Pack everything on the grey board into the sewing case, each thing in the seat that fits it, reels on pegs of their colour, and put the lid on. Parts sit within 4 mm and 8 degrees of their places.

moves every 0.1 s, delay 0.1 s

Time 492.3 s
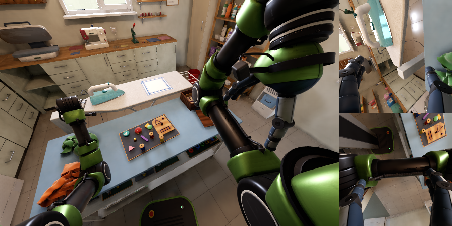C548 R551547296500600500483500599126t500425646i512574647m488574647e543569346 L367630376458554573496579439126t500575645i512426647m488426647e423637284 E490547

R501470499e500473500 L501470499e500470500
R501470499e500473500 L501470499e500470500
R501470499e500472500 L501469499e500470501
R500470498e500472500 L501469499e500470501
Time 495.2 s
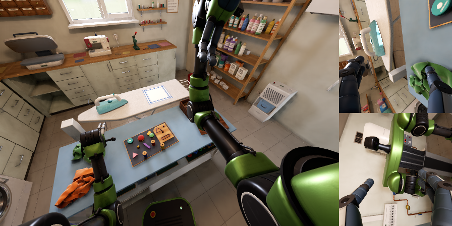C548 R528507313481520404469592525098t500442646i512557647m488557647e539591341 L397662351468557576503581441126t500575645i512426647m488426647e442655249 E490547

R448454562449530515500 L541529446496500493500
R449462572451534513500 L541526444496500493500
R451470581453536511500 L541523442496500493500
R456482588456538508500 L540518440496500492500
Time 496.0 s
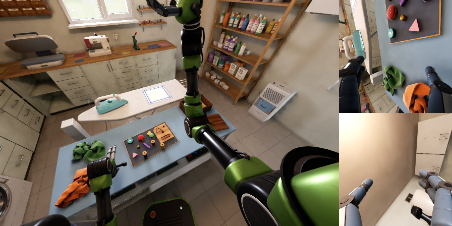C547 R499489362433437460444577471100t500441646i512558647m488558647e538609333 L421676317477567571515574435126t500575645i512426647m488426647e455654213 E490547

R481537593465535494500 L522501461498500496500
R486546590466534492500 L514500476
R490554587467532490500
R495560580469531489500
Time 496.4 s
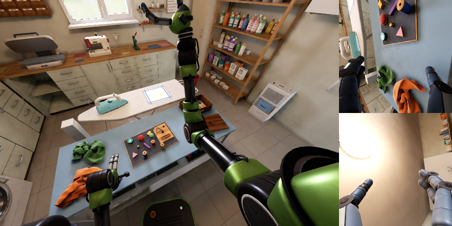C547 R493500392424435510437569465100t500441646i512558647m488558647e537615329 L428677305480569570518572434126t500575645i512426647m488426647e458649199 E490547

R499564573470529488500
R503570567471528487500
R506576562471526485500
R509582557470525483500 L500499498
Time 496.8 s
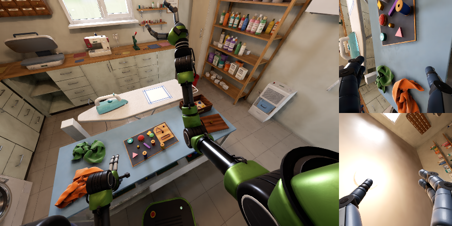C547 R492520415427454550434566464100t500441646i512558647m488558647e537620325 L428677305480569569518572433126t500575645i512426647m488426647e458648197 E490547

R512587552470525482500
R516591545470524481500
R519594538470523480500
R523596530470521480500
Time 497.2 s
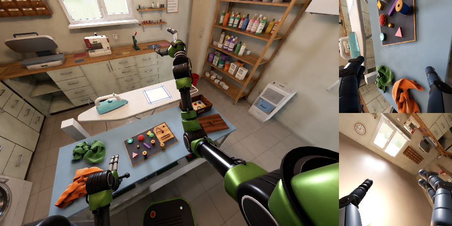C547 R496547433438487577436566460100t500441646i512558647m488558647e537624322 L428677305480569569518572433126t500575645i512426647m488426647e458648197 E490547

R525597522470520479500
R528597514469519479500
R529598507469519478500
R532598498468518478500
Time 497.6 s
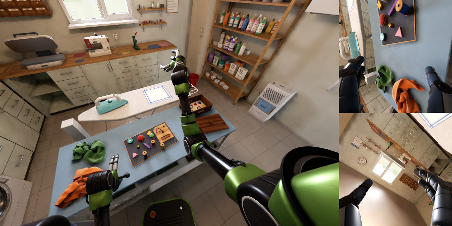C547 R504577440456524586441565452100t500441646i512558647m488558647e537628318 L428677305480569569518572433126t500575645i512426647m488426647e459648197 E490547

R534597490467517477500
R536595482466515477500
R537593474466514477500
R539590466465513477500
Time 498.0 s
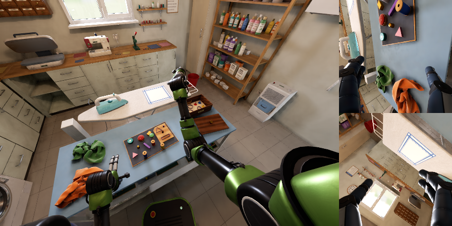C547 R514608438481560578447560440100t500441646i512558647m488558647e538631315 L428677305480569569518572433126t500575645i512426647m488426647e459648197 E490547

R540586458464513477500
R540581450462512477500
R539576442461512477500
R539569434460511477500
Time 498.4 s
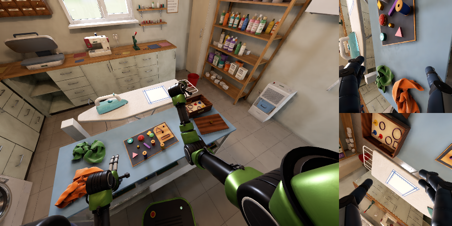C547 R527635425507586551451547427100t500441646i512558647m488558647e538635311 L428677305480569569518572433126t500575645i512426647m488426647e458648197 E490547

R538564428458510478500
R536556421456510479500
R534548416455509480500
R528536422459508482500
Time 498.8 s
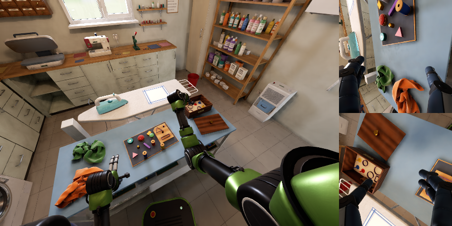C547 R539655403531595509451524416100t500441646i512558647m488558647e539638307 L428677305480569569518572433126t500575645i512426647m488426647e458648197 E490547

R521525435466507486500
R513514456477505491500
R506507475487503495500
R503502489
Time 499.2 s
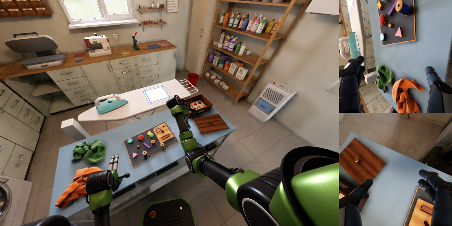C547 R546663383544586475447502415100t500441646i512558647m488558647e539640304 L428677305480569569518572433126t500575645i512426647m488426647e458648197 E490547

hold
hold
hold
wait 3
R501499498 L501499498
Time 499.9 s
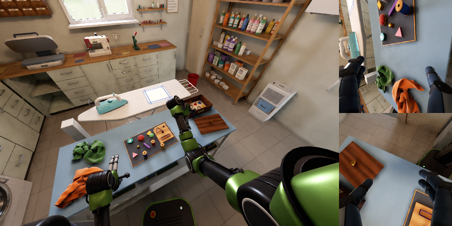C547 R546663381545585472447500415100t500441646i512558647m488558647e539640304 L428677305480569569518572433126t500575645i512426647m488426647e458648197 E490547

hold
hold
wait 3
B499498504
B498494511
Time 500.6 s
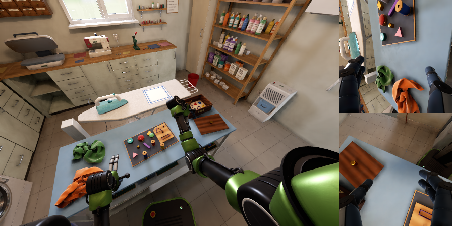C547 R546663381545585472447500415100t500441646i512558647m488558647e539640304 L428677304480569569518572433126t500575645i512426647m488426647e458648197 E490547

B496489521
B495485532
B493480542
B492475550
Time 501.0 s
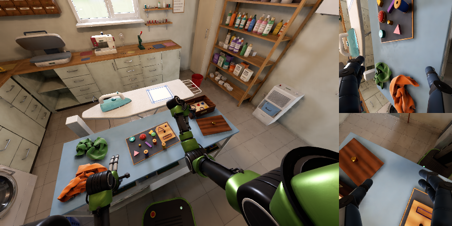C547 R546663381545585472447500416100t500441646i512558647m488558647e540640303 L429677304480569569519572433126t500575645i512426647m488426647e459648197 E490547

B490471558
B490467565
B489464572
B488461577
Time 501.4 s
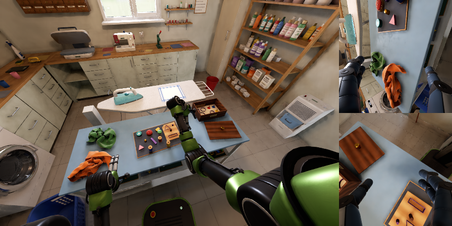C547 R546663381545585472447500415100t500441646i512558647m488558647e540640304 L429677304480569569519572433126t500575645i512426647m488426647e459648197 E490547

B488460581
B488458584
B487457586
B487457586
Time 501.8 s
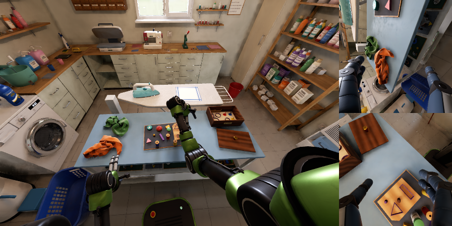C547 R546663381545585472447500415100t500441646i512558647m488558647e539640304 L428677305480569569518572433126t500575645i512426647m488426647e459648198 E490547

B487457585
B488458583
B488460580
B489463576
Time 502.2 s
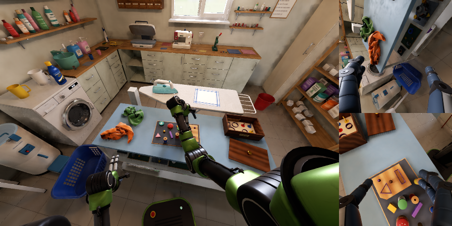C547 R546663381545585472447500415100t500441646i512558647m488558647e539640304 L428677305480569569518572433126t500575645i512426647m488426647e458648198 E490547

B489465570
B490468563
L500500499 B491472555
B492477547
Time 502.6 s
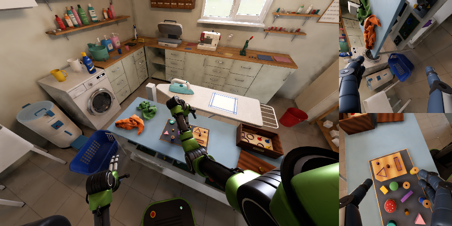C547 R546663381545585472447500415100t500441646i512558647m488558647e539640304 L428677305480569569518572433126t500575645i512426647m488426647e458648197 E490547

B494482539
B495486529
B497491519
hold
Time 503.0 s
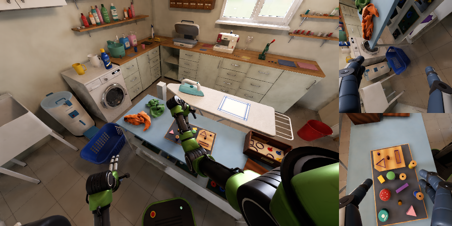C547 R546664381545585472447500415100t500441646i512558647m488558647e539640304 L428677305480569569518572433126t500575645i512426647m488426647e459648197 E490547

hold
hold
R499499499
hold
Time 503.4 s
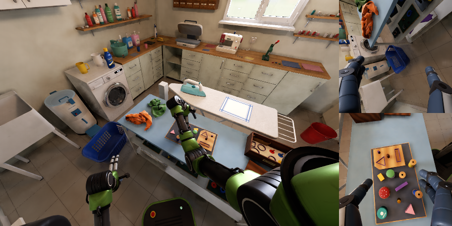C547 R546663381545585472447500415100t500441646i512558647m488558647e539640304 L428677305480569569518572433126t500575645i512426647m488426647e458648197 E490547

hold
E499500
E484502
E455505
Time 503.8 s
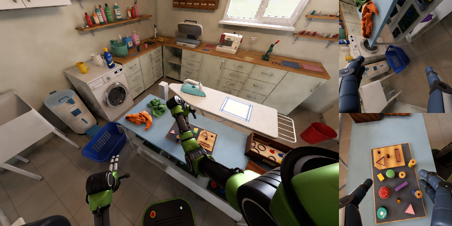C547 R546663381545585472447500415100t500441646i512558647m488558647e539640304 L428677304480569569518572433126t500575645i512426647m488426647e458648197 E490547

E420510
E392513
E381514
E390513
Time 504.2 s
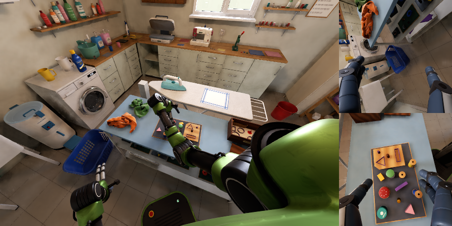C549 R507663387550585484469500405100t500441646i512558647m488558647e520640311 L413676284463569562535572440126t500575645i512426647m488426647e469648187 E476549

E419510
hold
hold
hold
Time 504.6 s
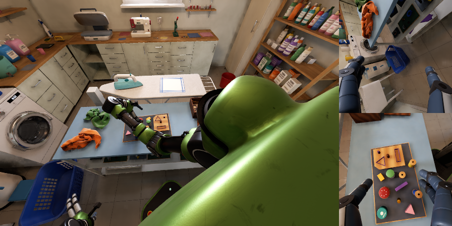C552 R449662378553585504508500400100t500441646i512558647m488558647e490639311 L400676246442569544555572458126t500575645i512426647m488426647e489647178 E453552

hold
hold
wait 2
R503495501501506504500
R506491504501513509500t500504500i500496500m500496500
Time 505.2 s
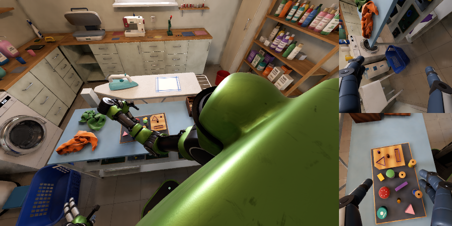C552 R445662376552585506510500401100t500441646i512558647m488558647e488639311 L400676243441569542556572459126t500575645i512426647m488426647e490647178 E452552

R509489507503523516500t500511500i500488500m500488500
R512490509506530521500t500511500
R514493509509535526500t500511500i500488500m500488500
R515496509511537528500t500511500i500488500m500488500
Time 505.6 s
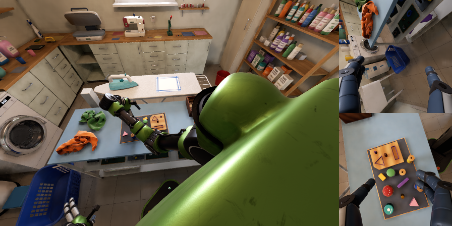C552 R447660378539592498487504401080t500450646i512548647m488548647e490639314 L400676243441569542556572459126t500575645i512426647m488426647e490647178 E452552

R516499509512538529500t500512500i500488500m500488500
R516503510512539527500t500512500i500488500m500488500
R516516510510541523500t500503500i500497500m500497500
R515529510507542519500t500513497i500490498m500490498
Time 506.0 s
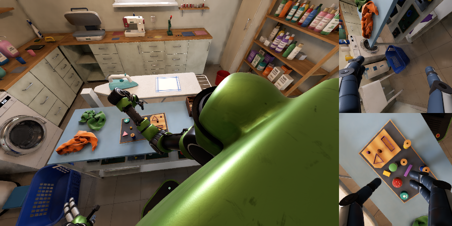C552 R450660381513599500453506412057t500462646i512536647m488536647e495641314 L400676243441569542556572459126t500575645i512426647m488426647e490647178 E452552

R512545509504537512500t500504499i500497499m500497499
R509554507501529506500t500514497i500489498m500489498
R506555505499518501500t500498501i500501501m500501501
R504549502497510499500
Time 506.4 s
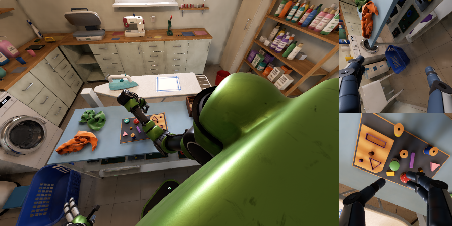C552 R454671384497600504422500438042t500471644i512530646m488530646e500644314 L400676243441569542556572459126t500575645i512426647m488426647e490647178 E452552

R502538501497505498500
R501528499497502498500
R501517500
R501510499
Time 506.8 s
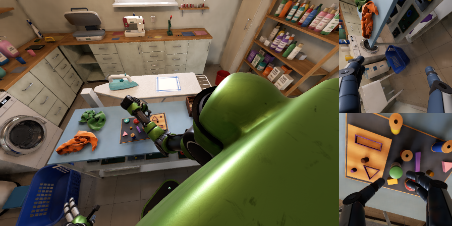C552 R455684384499600501417500445046t500468645i512531647m488531647e501644314 L400676243441569542556572459126t500575645i512426647m488426647e490647177 E452552

hold
R501502499
hold
hold
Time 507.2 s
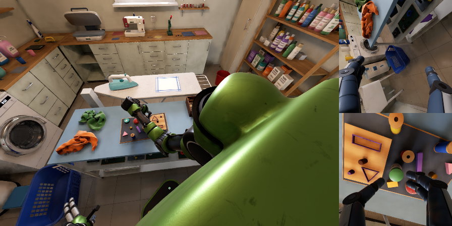C552 R455687384500600500417500445046t500468645i512531647m488531647e501644314 L400676243441569542556572459126t500575645i512426647m488426647e490647177 E452552

hold
R500509499
R499519498t500504500i500496500m500496500
R499527498t500512500i500488500m500488500
R500528499i500488500m500488500
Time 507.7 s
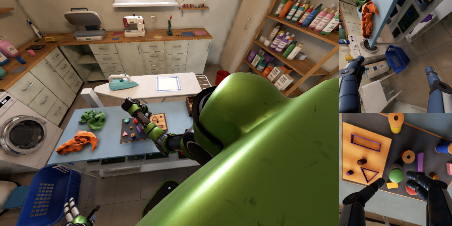C552 R454690384500600500417500445043t500470645i512530647m488530647e501644314 L400676243441569542556572459126t500575645i512426647m488426647e490647178 E452552

R500521499t500502500i500498500m500498500
R501512499500500500500t500504499i500497499m500497499
Rt500508497i500495498m500495498
Rt500509497i500494498m500494498
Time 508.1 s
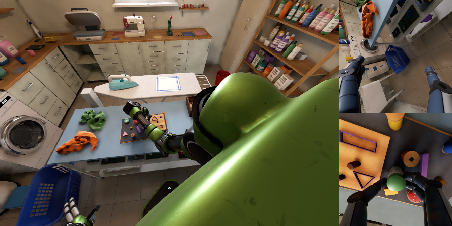C552 R454696384500600500417500445032t500475645i512524647m488524647e501644314 L400676243441569542556572459126t500575645i512426647m488426647e490647178 E452552

Rt500509497i500492498m500492498
hold
Rt500508498
hold
R501498500
R502487500
R505473501
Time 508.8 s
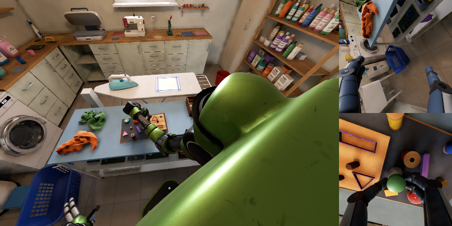C552 R454697384500600500417500445028t500477645i512522646m488523646e501644314 L400676243441569542556572459126t500575645i512426647m488426647e490647178 E452552

R513457504
R524446507
R539445512
R552450515
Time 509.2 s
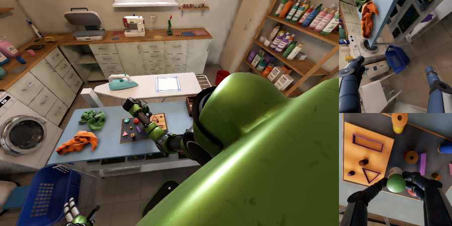C552 R457687385500600500417500445028t500477645i512522646m488523646e502645314 L400676243441569542556572459126t500575645i512426647m488426647e490647177 E452552

R563461519
R570471521499499500500
R573481522
R575488523
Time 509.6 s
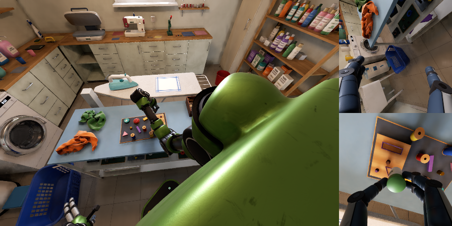C552 R474673391499600500417499445028t500477645i512522646m488523646e508646316 L400676243441569542556572459126t500575645i512426647m488426647e490647178 E452552

R576493523
R577495523
R577498523
R577499523501499499500
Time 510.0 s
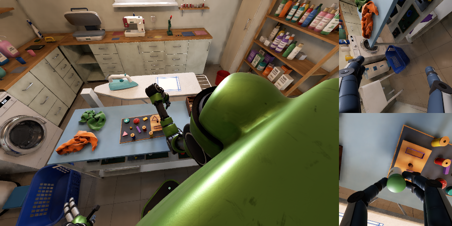C552 R496670398499600499417499444028t500477645i512522646m488523646e516648317 L400676243441569542556572459126t500575645i512426647m488426647e490647178 E452552

R576499523
R576499523501499500500
R576499523
R577499523
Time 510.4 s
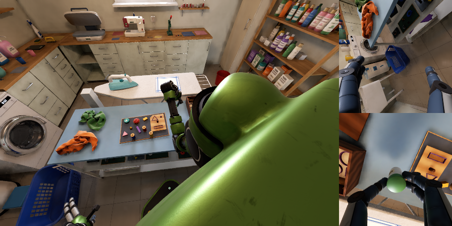C552 R519670405499600499418499443028t500477645i512522646m488523646e524648318 L400675243441569542556572459126t500575645i512426647m488426647e490647177 E452552

R576499523
R576498523
R576499523500499499500
R576499523
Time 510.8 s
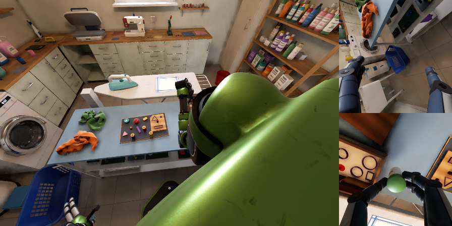C552 R542671413499600499418498443028t500477645i512522646m488523646e531646323 L400675243441569542556572459126t500575645i512426647m488426647e490647177 E452552

R577502523
R576505522501499500500
R575510522
R573516521
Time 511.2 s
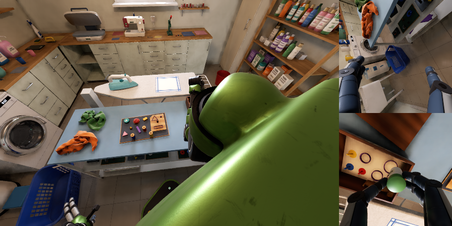C552 R565671420499600498418498442028t500477645i512522646m488523646e539642330 L400675243441569542556572459126t500575645i512426647m488426647e489647177 E452552

R567525520
R558533517
R543539512
R529540508
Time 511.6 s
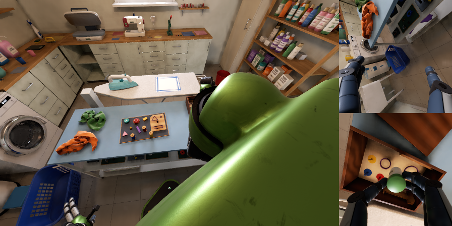C552 R586678427498600498419498442028t500477645i512522646m488523646e548637336 L400675243441569542556572459126t500575645i512426647m488426647e489647177 E452552

R515535503
R507527501
R502518499
R500511499
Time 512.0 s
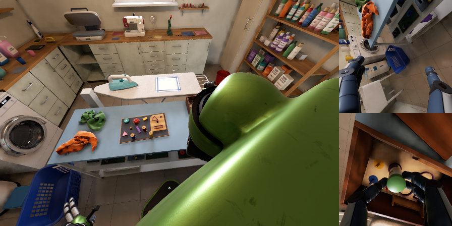C552 R593689429499600499419498442028t500477645i512522646m488523646e551635337 L400675243441569542556572459126t500575645i512426647m488426647e489647177 E452552

hold
hold
hold
hold
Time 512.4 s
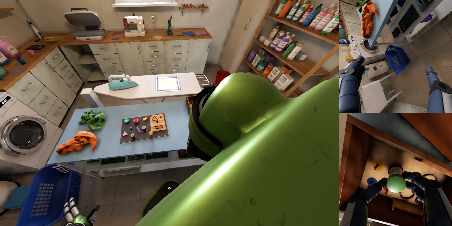C552 R593692429499600499419499442028t500477645i512522646m488523646e551635337 L400675243441569542556572459126t500575645i512426647m488426647e489647177 E452552

hold
hold
hold
R499498498
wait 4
R500502499
R500505499499499500500
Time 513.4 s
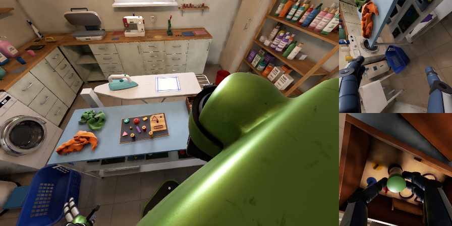C552 R593692429499600499419499442028t500477645i512522646m488523646e551635337 L400675243441569542556572459126t500575645i512426647m488426647e489647177 E452552

R500509499
R500510499t500506499i500495499m500494499
R500508499t500502500i500498500m500498500
Rt500499500i500501500m500501500
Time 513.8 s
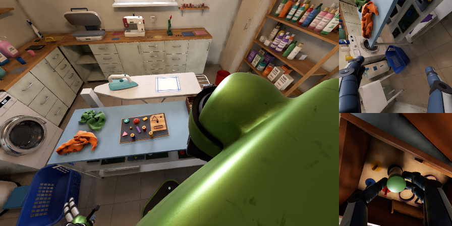C552 R593695429499600498419498441028t500477645i512522646m488523646e551635338 L400675243441569542556572459126t500575645i512426647m488426647e489647177 E452552

Rt500498500i500502500m500503500
Rt500497500i500504500m500504500
Rt500497500i500504500m500504500
R500499499
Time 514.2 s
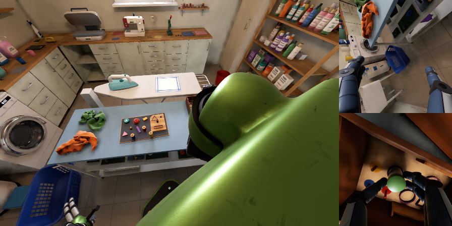C552 R593696429499600498419498441033t500474645i512524646m488525647e551635338 L400675243441569542556572459126t500575645i512426647m488426647e489647177 E452552

Rt500498500
Ri500501500
Rt500498500i500501500
Ri500501500
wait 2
R500486499
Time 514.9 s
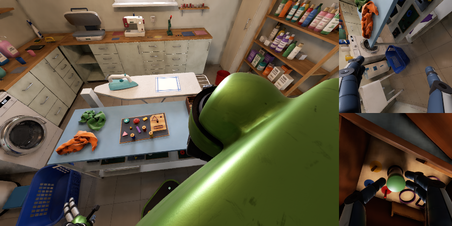C552 R593696429499600498419498441040t500471645i512528647m488528647e551635338 L400675243441569542556572459126t500575645i512426647m488426647e489647177 E452552

R499472498
R492455495
R481447491t500504500i500496500m500496500
R462456484500501500500i500495500m500495500
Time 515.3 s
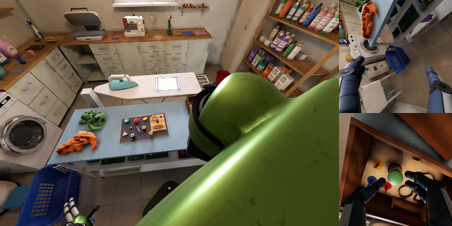C552 R592688428499600499419498441040t500470645i512528647m488528647e551635337 L400675243441569542556572459126t500575645i512426647m488426647e489647177 E452552

R445471478t500505500
R433486473500501500500t500502500i500498500m500498500
R427494471t500505499i500496499m500496499
R425498470t500501500i500499500m500498500
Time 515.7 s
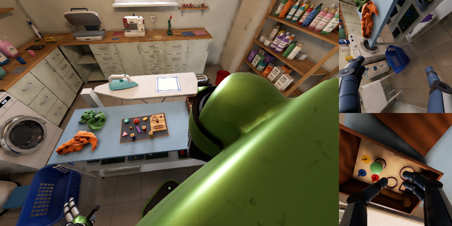C552 R574679422499600499419499442031t500475645i512523646m488523647e542642329 L400676243441569542556572459126t500575645i512426647m488426647e489647177 E452552

R424499470500501500500m500499500
R424500470m500501501
R424500469m500501500
R424500469
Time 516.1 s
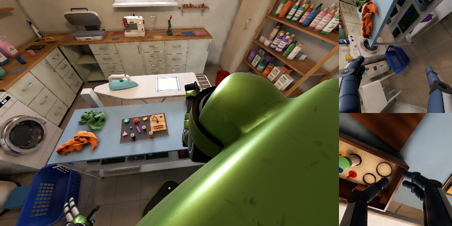C552 R554679414500600500418500442029t500476645i512523646m488522647e535646323 L400675243441569542556572459126t500575645i512426647m488426647e489647177 E452552

R424499469
R424499470
R424499470500501500500
R424499470
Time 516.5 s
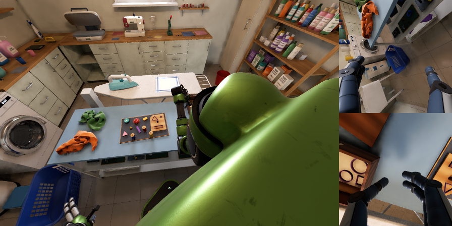C552 R531679406500600500418500443029t500476645i512523647m488523646e529650315 L400676243441569542556572459126t500575645i512426647m488426647e489647178 E452552

R425500469
R425499470
R425500469
R425499470501501502500
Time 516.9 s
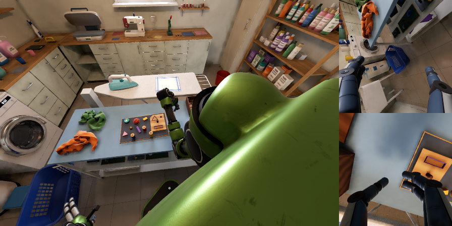C552 R508679397501600500418501443029t500476645i512523647m488523646e523651311 L400676243441569542556572459126t500575645i512426647m488426647e490647178 E452552

R425500470503501502500
R425499469505501504500
R425500469506500504500
R425501469505500505500
